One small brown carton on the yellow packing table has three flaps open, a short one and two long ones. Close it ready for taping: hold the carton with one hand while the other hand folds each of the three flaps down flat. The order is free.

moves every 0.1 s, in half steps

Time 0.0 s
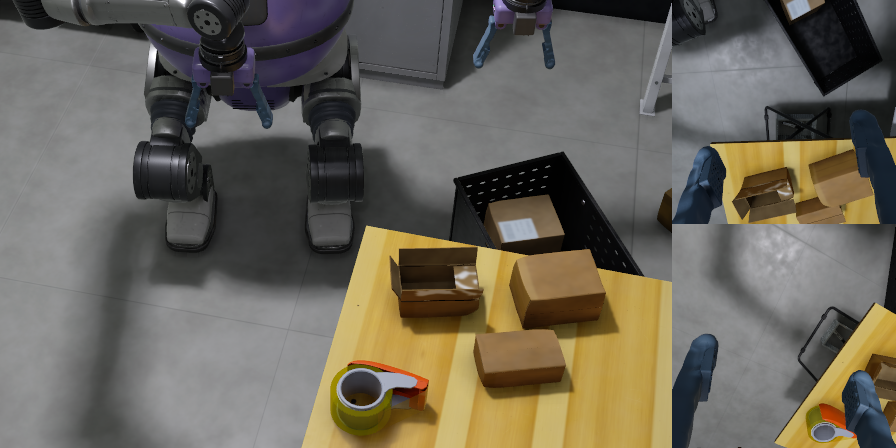C548 R460795565500600500600500499100e390759598 L574801607500600500600500500100e604765679

hold
R502502501501502498500 L500504496500498500500
R504506500501504498500e500496500 L500508488502492501500
R509514500503508495500e495492502 L497516476503484504500
R512520502505512491500e490500501 L496528461504474505500
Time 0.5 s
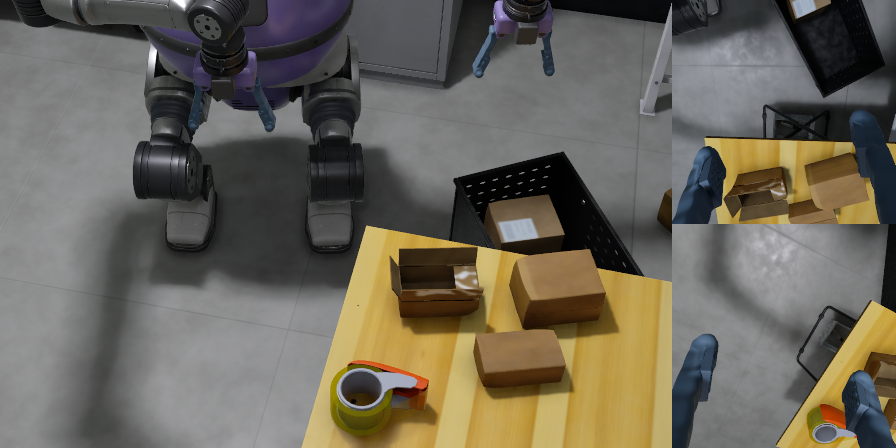C548 R461797565502600501600498496100e390758599 L573803604499600501600501506100e604763676

R517528502507518488500e497504501 L494540444506462506500e494458453
R523536504506524485500e494530499 L493550430506452506500e487442436
R528542504508526482500 L495556422507448508500e480438425
R528542504510526482500 L494556419507446508500e472444418
R528540504510528482500 L493556418507444508500e463448411
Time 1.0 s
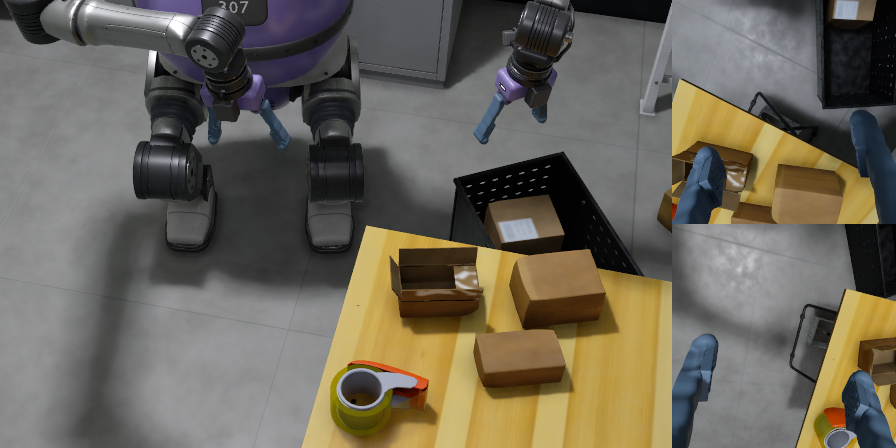C548 R468808566518598507595484471100e388766598 L572818583489599507585505553100e599749657

R528540504508528482500 L493558418507444508500e452452405
R526542503508526482500 L494558416507444508500e446468404
R528542504508526482500 L493558418507444508500e442490406
R523536504507524483500 L494550428505452507500e450508422
R517526502507518488500 L496536445502464505500e466516447
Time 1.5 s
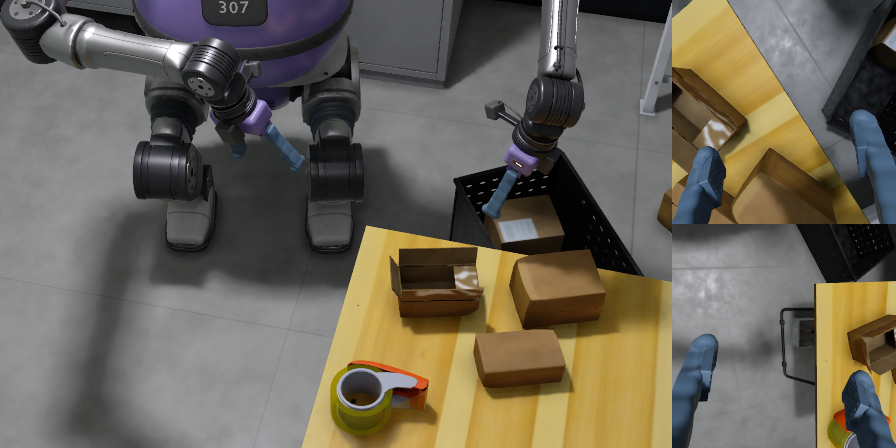C548 R475819567536593507581473448100e385777600 L570833562479598506550505587100e585743632

R515518502505514491500 L495530459502472505500e463508452
R515520502504512493500 L494532462504474505500e439490441
R515526502504516489500 L494524465503476504500e422478434
R521534503506522485500 L499508477499486502500e446482461
R520528502505520487500 Le482492488
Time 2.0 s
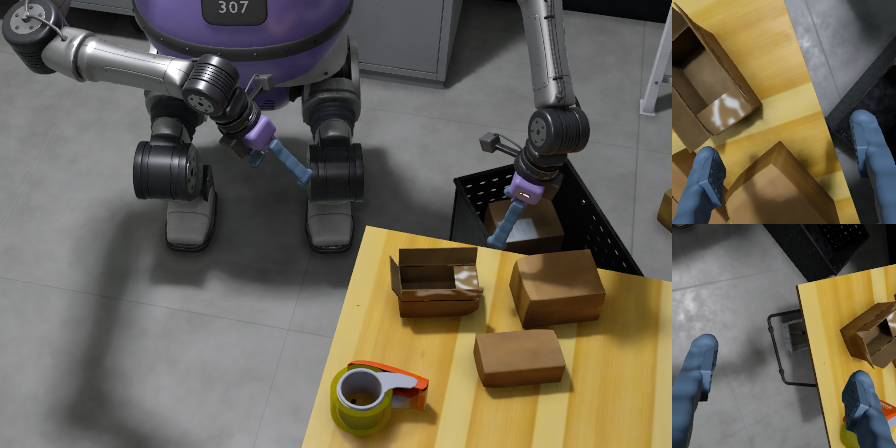C548 R480826568546589505568468434100e384784601 L569839554475597504532505595100e570741617

R509514500
R502502501501502498500 L499502502
R500500500
hold
hold
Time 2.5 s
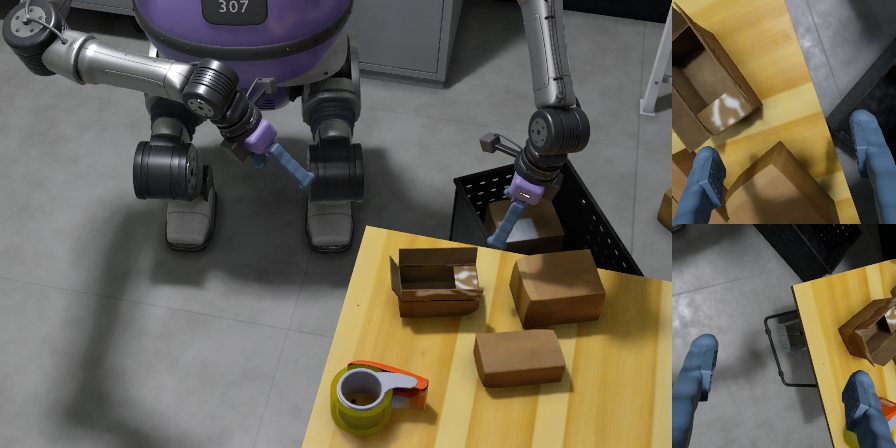C548 R481827568548588505566468432100e384785602 L569839554475597504532505595100e570741617

L502498508497498501500
L503498520495496504500e528490527
L506496540491496509500e556488556
L506494556486494513500e578492582
L506490567483492518500e590502607
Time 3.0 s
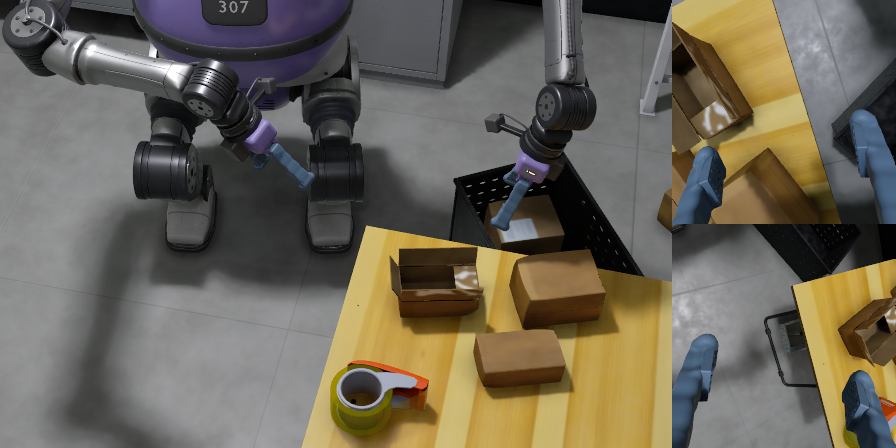C548 R481827568548588505566467433100e384785602 L570838564468594494527515595100e581739629

L508490573482492520500e586514621
L508490576480492519500e577528629
L507490575481492517500e564540632
L503494561487494516500e545542609
L503496545491494511500e525532578
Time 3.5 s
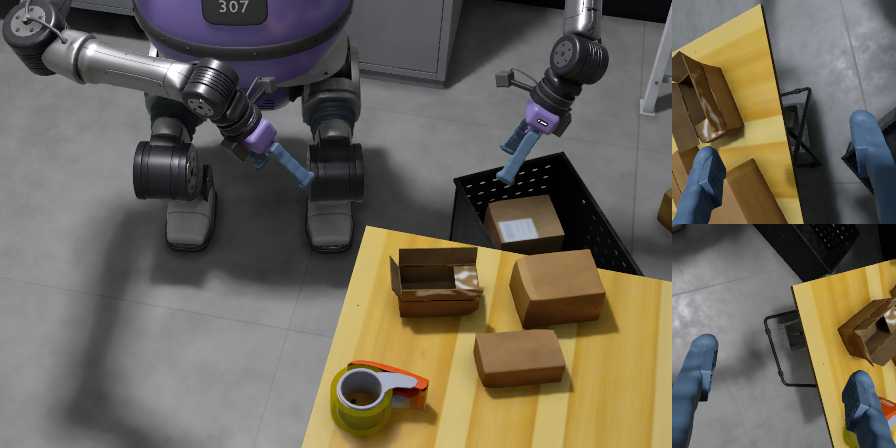C548 R481826568548588505566467433100e384785602 L572835582454585476516535592100e600747663

L505498537492496510500e514518558
L503496536492498510500e507502550
L502494542491496511500
L507492550489494512500
L509494546490494510500
